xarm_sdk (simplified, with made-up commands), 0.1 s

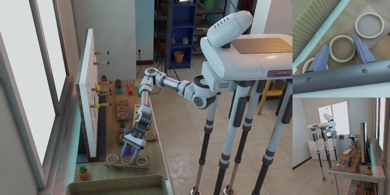R 681 213 87, 44 50 -75, 75 -66 0, 57. Base. Camera 678 1201 1116, -8 -83 -55, -100 9 0
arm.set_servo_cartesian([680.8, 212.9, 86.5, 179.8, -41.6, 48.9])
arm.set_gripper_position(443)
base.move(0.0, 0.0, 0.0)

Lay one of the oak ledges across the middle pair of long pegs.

arm.set_servo_cartesian([692.1, 175.9, 122.3, 179.6, -41.7, 41.6])
arm.set_gripper_position(366)
base.move(-0.1, 0.0, 0.0)
